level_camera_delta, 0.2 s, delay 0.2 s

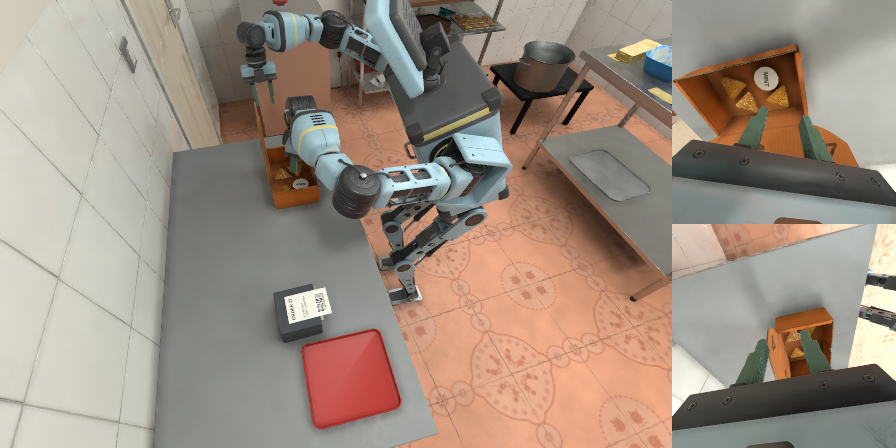R -257 684 1051, 6 98 -20, 97 -1 24, 44. L -133 740 789, -17 98 4, -22 0 -98, 44. Base. Camera 911, 0 81 59, 100 1 0

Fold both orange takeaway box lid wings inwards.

R490495485 L489459454500553500500 B500500500
